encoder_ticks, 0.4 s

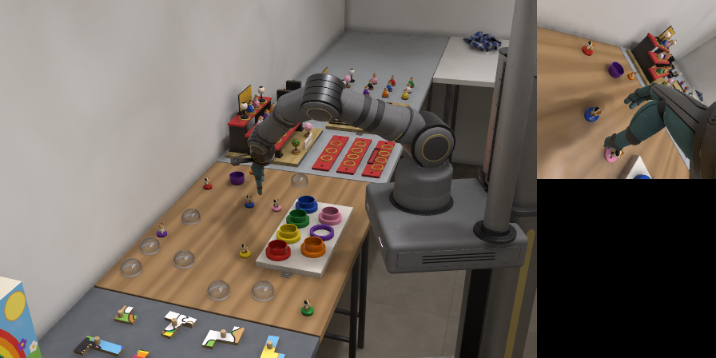R joints -7 59 -47 97 11 21 63, 441 -311 71, -1 0 -100, 1 -100 0, 66, tips 13 0 105, 18 79 105, 3 79 105. Torso joints 552. Base. Camera 455 1305 936, -2 -89 -46, -100 4 -3
1964,2723,1516,3157,2168,2292,2768,66,13,0,105,18,79,105,3,79,105,552,0,0,2048

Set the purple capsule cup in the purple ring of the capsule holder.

2239,2832,1626,2803,2151,2356,2609,66,13,0,105,18,79,105,3,79,105,552,0,0,2048
